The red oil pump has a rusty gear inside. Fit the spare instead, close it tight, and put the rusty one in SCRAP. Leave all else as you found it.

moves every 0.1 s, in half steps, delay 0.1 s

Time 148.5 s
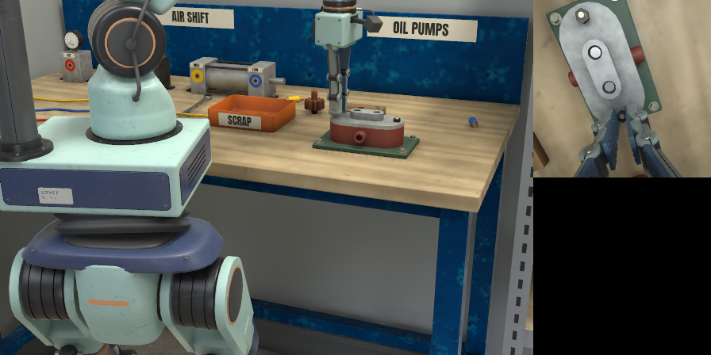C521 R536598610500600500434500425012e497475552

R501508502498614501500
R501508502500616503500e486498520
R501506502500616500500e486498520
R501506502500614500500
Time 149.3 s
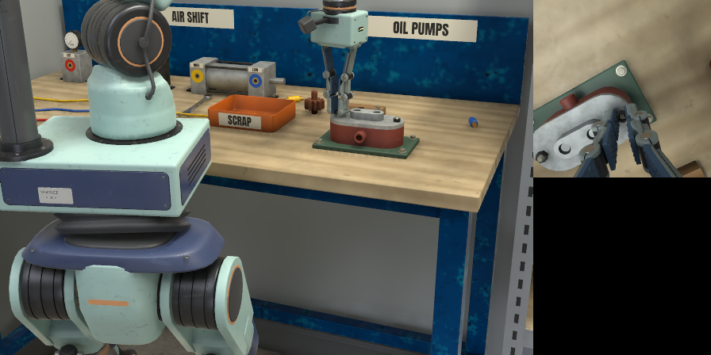C521 R536598610500600500436500577012e488473562

R503506503500614500500
R503506503500616500500
R504506502500616500500
R503506500501614502500
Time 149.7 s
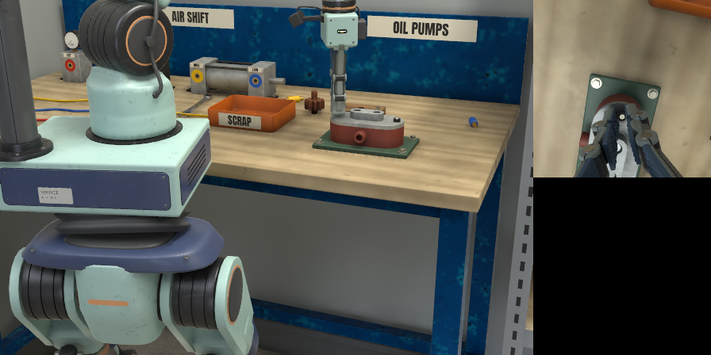C521 R536598610500600500518500598012e483473567

R503506500501616502500e487504519
R503506500498616501500
R503506500498616501500
R503506500500616500500
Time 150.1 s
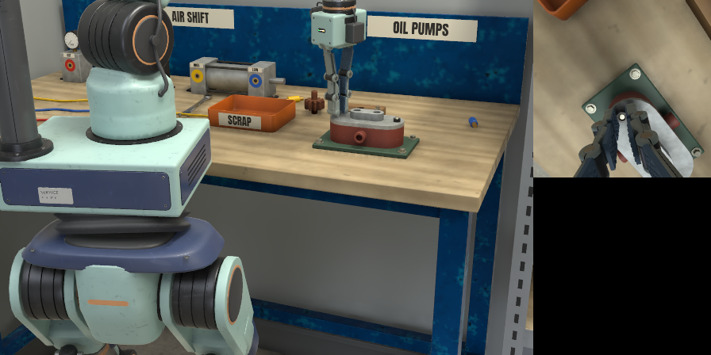C521 R536598610500600500587500550012e479474572

R503506500500614500500
R503506500500606500500
R503506500500568500500
hold
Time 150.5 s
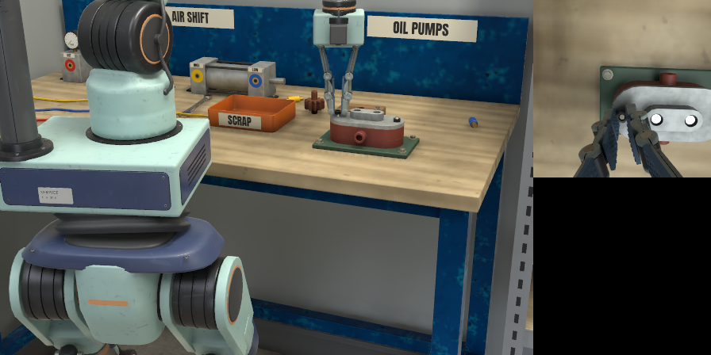C521 R536598610500600500597500474012e475475576

hold
hold
R503506500500502500510
R503506500500502500507
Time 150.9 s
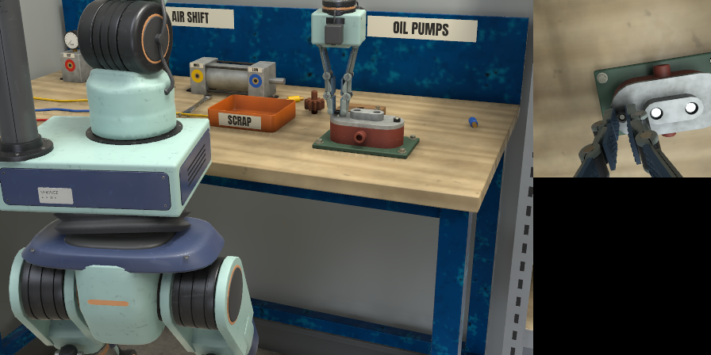C521 R536598610500600500595500469012e475475576

R503506500500500500500
hold
hold
hold
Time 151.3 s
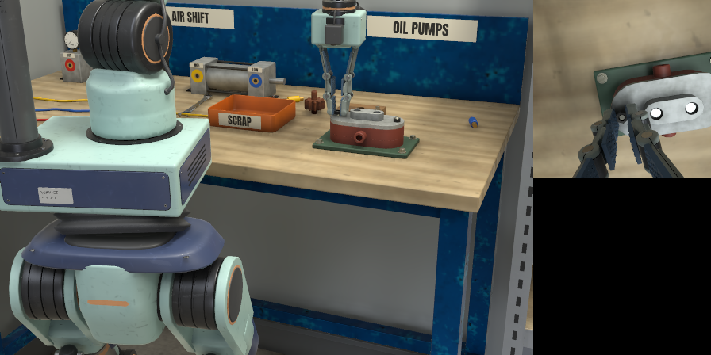C521 R536599610500600500595500469019e475475577

hold
hold
R500500500500474500500
R500500500500428500500
R500500500500396500500e524494472
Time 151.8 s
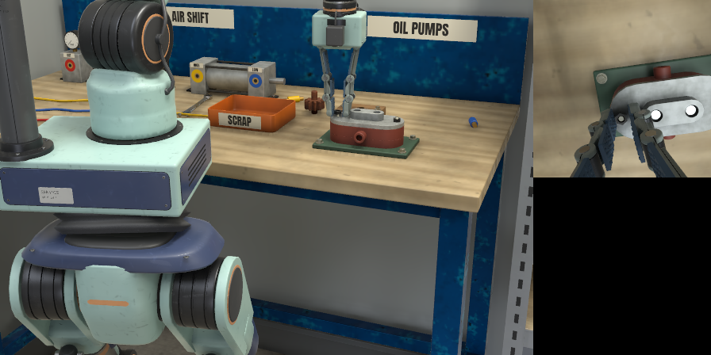C521 R536599610500600500599500484019e477475575

R500498500500388500500
R500498500502386499500
R498500501502386499500
R498500501500384500500
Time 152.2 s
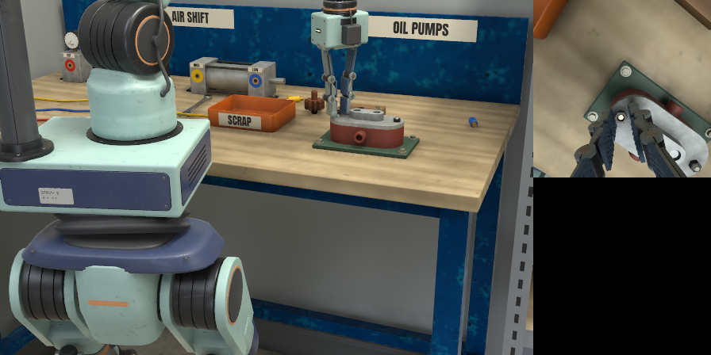C521 R536599610500600500577500564019e481473569

R500498500500384500500
R500498500500386500500
R499500498500386500500
R499500498500384500500
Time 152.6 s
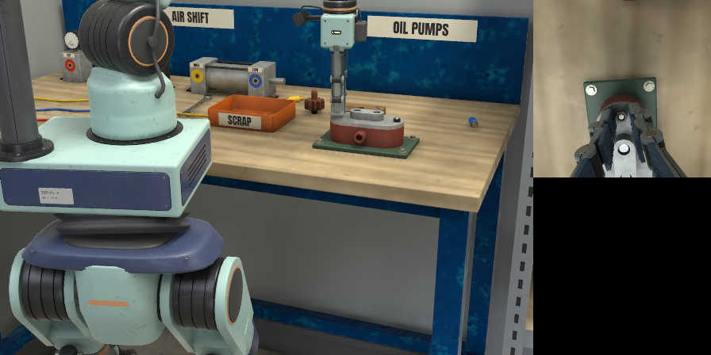C521 R536599610500600500500500600019e485473565

R499500498502384499500
R500500500502386499500e522500473
R498500501500384500500
R500500500500386500500
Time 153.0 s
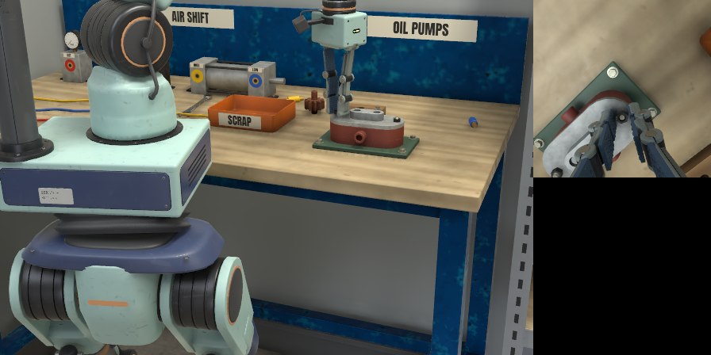C521 R536599610500600500416500555019e490473560

R500498500502388499500
R500498500502386499500
R500500500500384500500
R500500500499386498500
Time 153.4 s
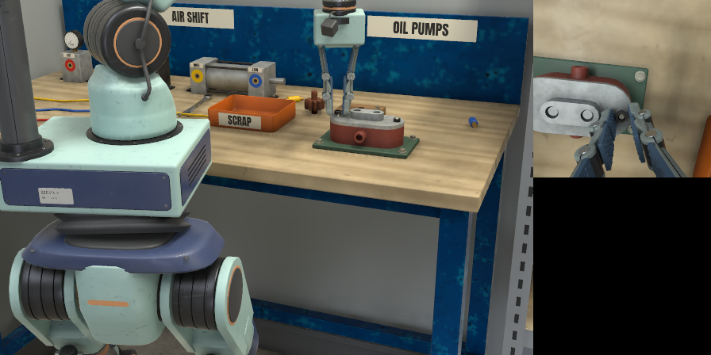C521 R536598610500600500404500472019e494474555

R500500500502386499500e526508472
R498500501502386499500
R500500500502386499500
R498500501500386500500
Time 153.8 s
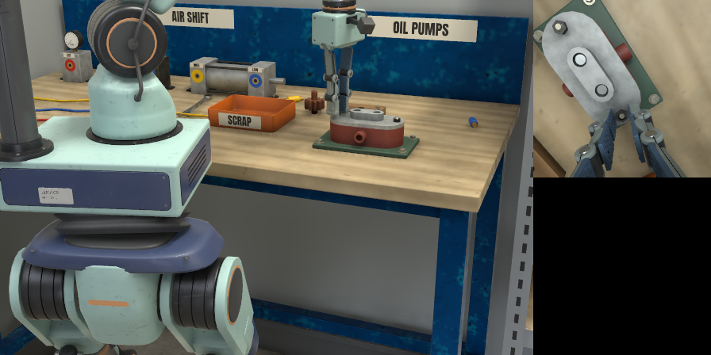C521 R536598610500600500460500408019e499476550

R500498500500386500500
R502500499500412500500
R500500500502460499500
hold
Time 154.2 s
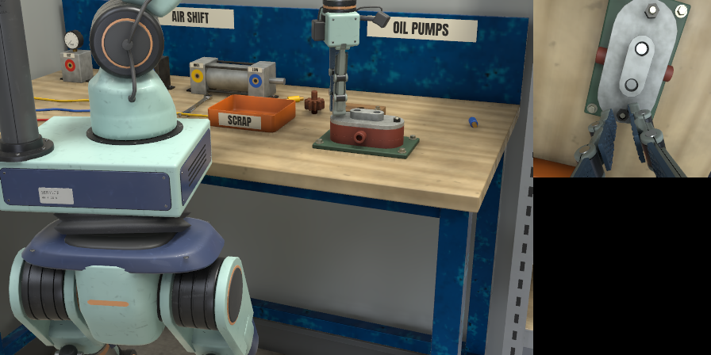C521 R536598610500600500520500402019e503478546

R500500500500500500500
hold
hold
R499500498500500500481
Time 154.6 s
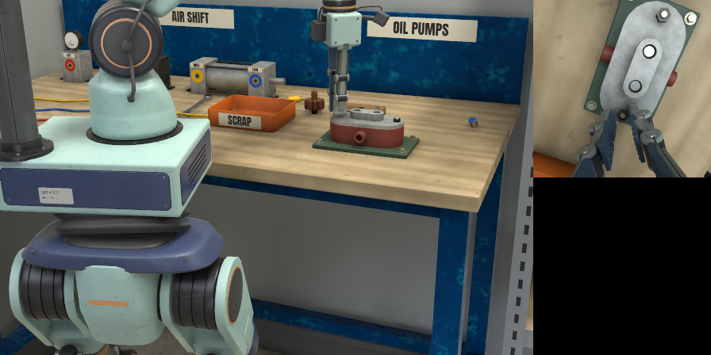C521 R536598610500600500521500402019e503478546

hold
R500500500
hold
hold
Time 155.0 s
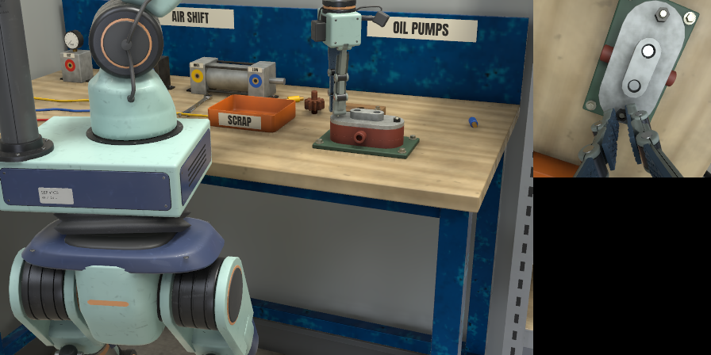C521 R536598610500600500521500402012e503478546

hold
hold
hold
R501500502500526500500
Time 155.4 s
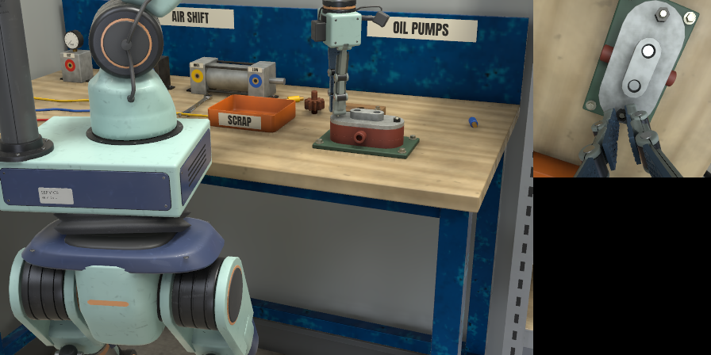C521 R536598610500600500521500402012e503478546

R501500502500572500500
R501500502498604501500
R500500500498614501500e480490522
R500500500498614501500
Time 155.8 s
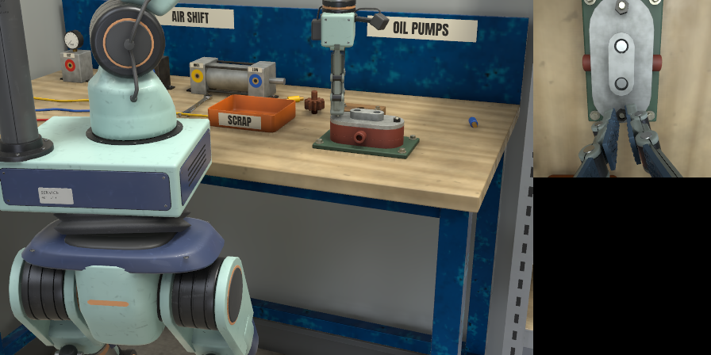C521 R536598610500600500464500407012e499476550

R500500500498614501500
R500500500498616501500
R500500500498614501500
R500502500498612501500
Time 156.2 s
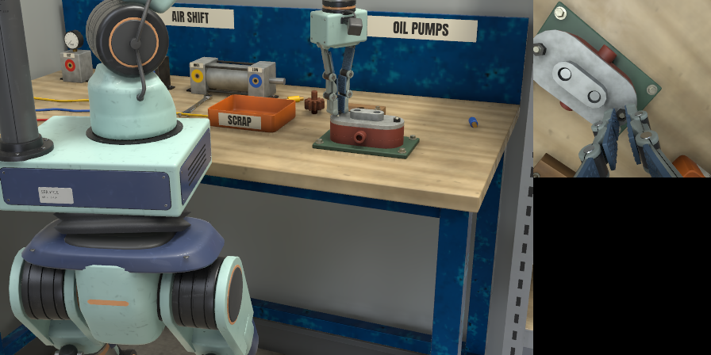C521 R536598610500600500402500478012e494474555

R499502498500614503500
R499502498500614503500
R499502498500612503500
R499502498498614501500e486500517
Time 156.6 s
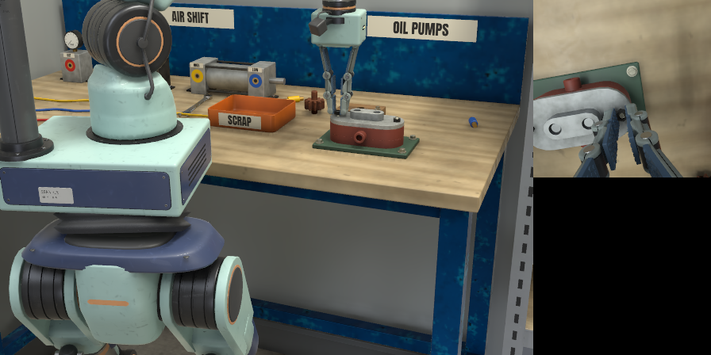C521 R536598610501600501420500560012e489473560

R499502498500616503500
R499502498500614503500
R499502498500614503500
R497502500500614503500
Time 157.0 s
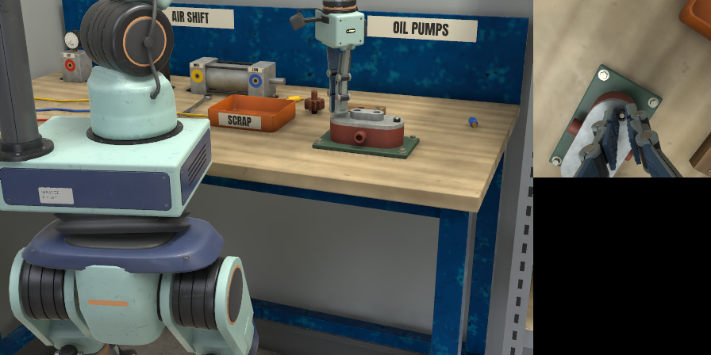C521 R536598610500600500485500599012e485473565

R497502500498614501500
R498502501498612501500
R498502501500612503500
R498502501500614503500
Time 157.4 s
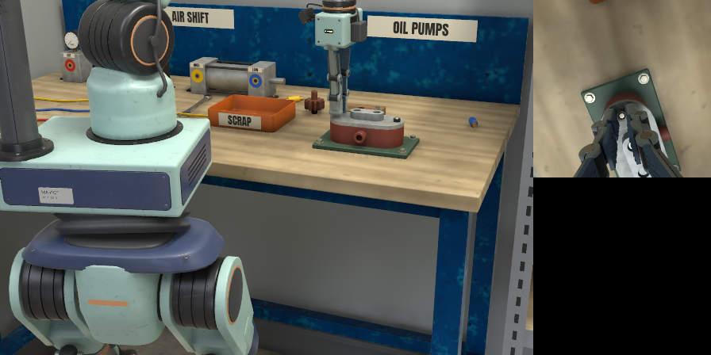C521 R536598609500600500565500576012e480473570

R498502501500616500500
R498502501500614500500e484504519
R501502502498614501500
R501502502500588500500
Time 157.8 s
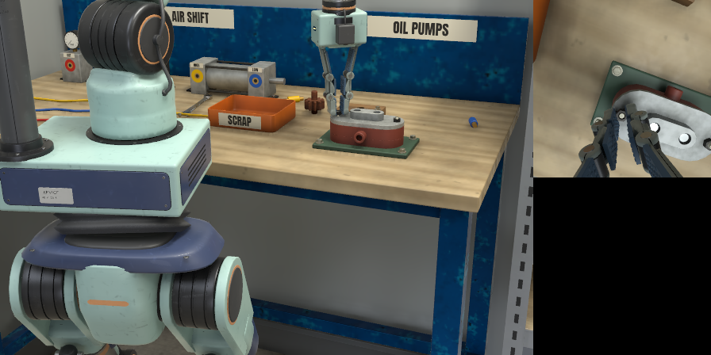C521 R536598609500600500600500498012e476474574

R501502502500542500500
hold
hold
R501502502500500500510
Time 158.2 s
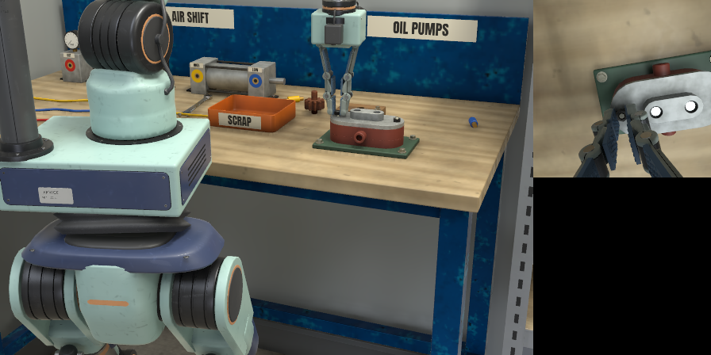C521 R536598609500600500595500469012e475474576

R501502502500500500507
hold
hold
R500498500500490500500
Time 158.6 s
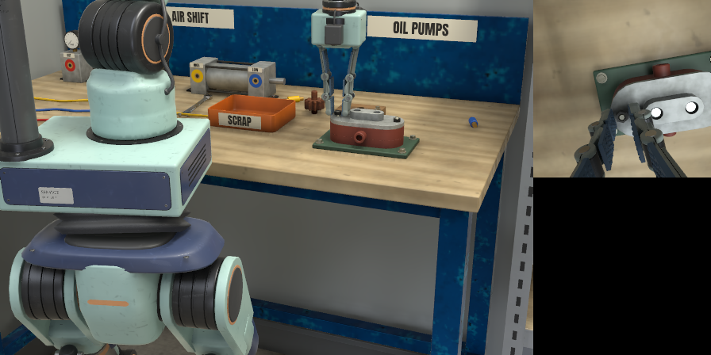C521 R536599610500600500595500469019e475475576

R500500500500450500500
R500500500500408500500
R502500499500390500500
R500500500502384499500
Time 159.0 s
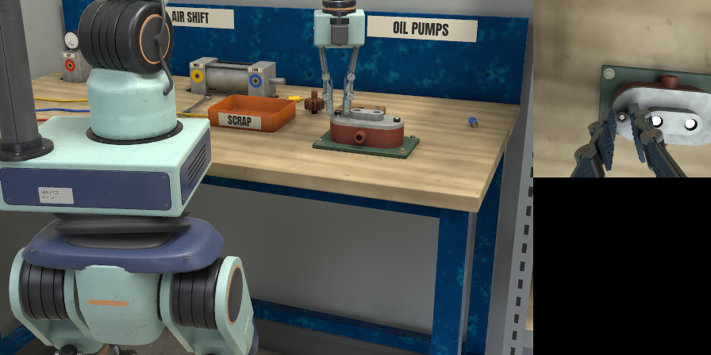C521 R536598610500600500599500515019e478474573

R500500500502384499500
R500500500500386500500
R500500500500386500500
R500500500500384500500
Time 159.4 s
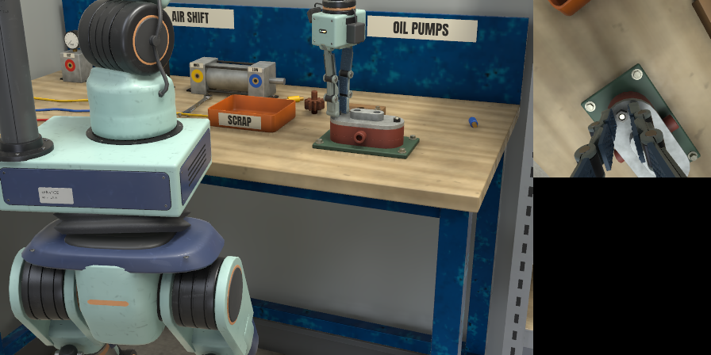C521 R536599610500600500552500586019e482473568

R500498500500386500500e522498473
R500500500500386500500
R500500500502388499500
R498500501502386499500
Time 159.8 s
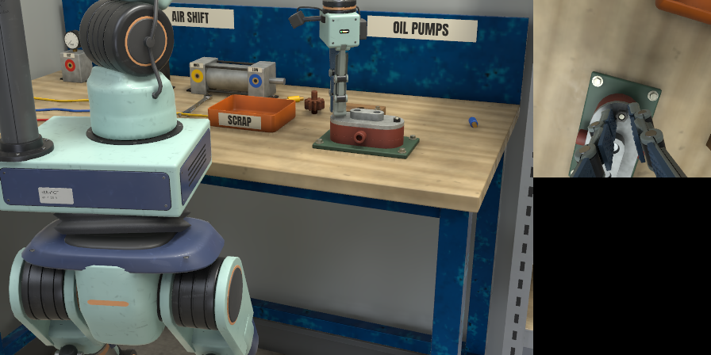C521 R536598610500600500468500595019e487473563

R500500500500384500500
R500500500500384500500
R500500500500384500500
R499500498502386499500
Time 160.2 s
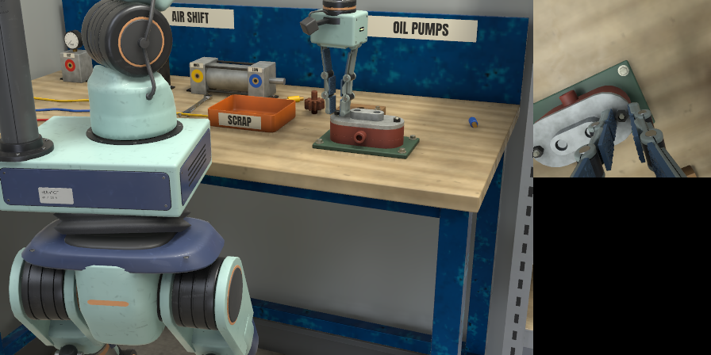C521 R536598610500600500407500536019e491474558

R500500500502386499500e525506474
R500500500500386500500
R500500500499386498500
R500500500502386499500
